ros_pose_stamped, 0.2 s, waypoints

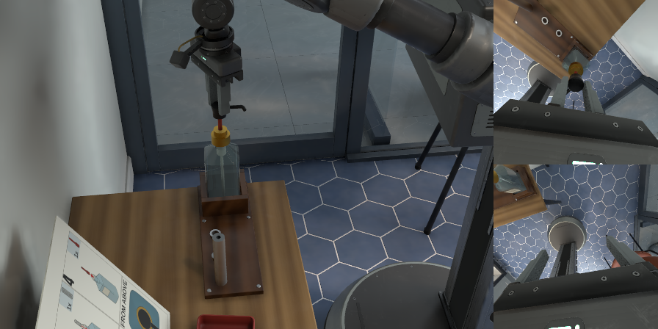R 328 -205 393, 0 0 -100, 0 -100 0, 110. L 535 27 260, -1 0 -100, 50 -86 0, 28. Base. Camera 513 1070 964, -2 -77 -63, -100 4 -2
right_pose: {position: {x: 0.3280, y: -0.2048, z: 0.3931}, orientation: {x: -1.000, y: 0.000, z: -0.001, w: 0.002}}
right_gripper: {position: 0.1100}
left_pose: {position: {x: 0.5352, y: 0.0270, z: 0.2603}, orientation: {x: 0.966, y: 0.260, z: -0.005, w: 0.001}}
left_gripper: {position: 0.0284}
base: {forward: 0.0000, left: 0.0000, turn_left: 0.000}

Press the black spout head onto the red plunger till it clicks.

right_pose: {position: {x: 0.3281, y: -0.2048, z: 0.3930}, orientation: {x: -1.000, y: 0.000, z: -0.001, w: 0.001}}
left_pose: {position: {x: 0.5353, y: 0.0269, z: 0.2539}, orientation: {x: 0.966, y: 0.260, z: -0.005, w: 0.000}}
left_gripper: {position: 0.0195}
base: {forward: -0.0001, left: 0.0000, turn_left: 0.000}
